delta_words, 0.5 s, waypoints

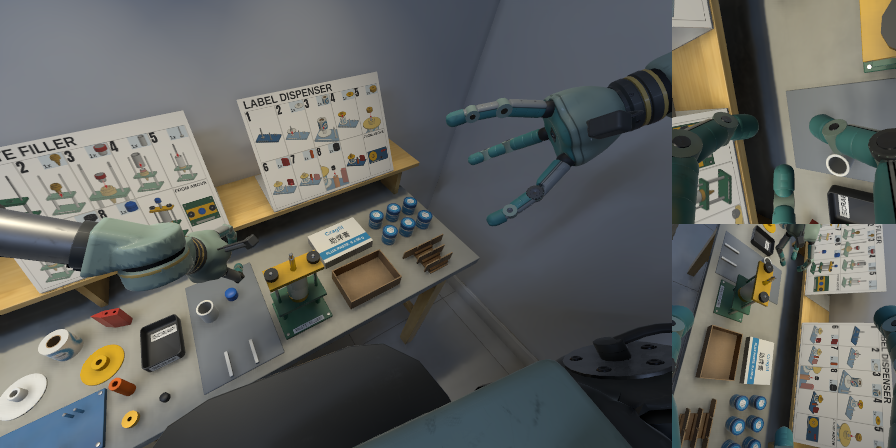R 203 228 325, -79 60 12, -16 -40 90, 142, tips 0 -82 147, 71 41 147, -71 41 147. L -234 474 342, 0 82 58, 72 40 -57, 46, tips 0 31 147, 27 -16 147, -26 -15 146. Base. Camera 1500, 0 73 68, 100 0 0

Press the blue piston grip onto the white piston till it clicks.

R right 0 tipaway 0 L left 56 down 120 away 25 tipnear 23 cw 2 tipleft 1 close 1t500500500i500500500m500500500 B500500500
